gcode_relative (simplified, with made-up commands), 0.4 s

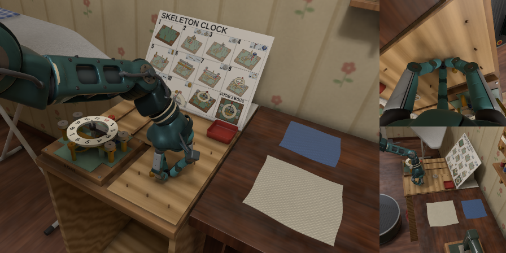R 471 19 787, 0 1 -100, -79 62 0, 11, tips 0 -13 153, 12 7 152, -13 7 152. Base. Camera 169 -356 1263, 56 59 -58, 76 -64 9

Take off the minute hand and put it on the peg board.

G91 G1 X-0.2 Y0.2 Z-2.2 A0.0 B0.0 C0.0 S0.0
M100 (thumb) 0.0 -1.2 1.0
M100 (index) 1.3 1.4 1.9
M100 (middle) -1.4 0.5 0.9
